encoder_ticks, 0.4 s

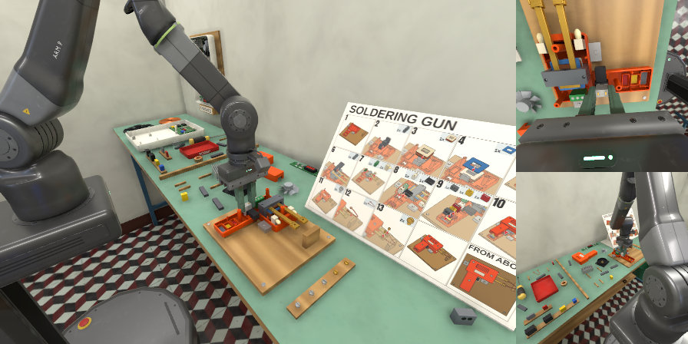R joints 28 48 94 0 38 62, 445 -280 54, 0 0 -100, -100 -1 0, 21. Torso joints 487. Base. Camera 191 -701 402, 51 72 -47, 80 -60 -5
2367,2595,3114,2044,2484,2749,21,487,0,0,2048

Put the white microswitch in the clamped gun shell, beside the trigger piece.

2367,2607,3114,2044,2471,2749,36,487,0,0,2048
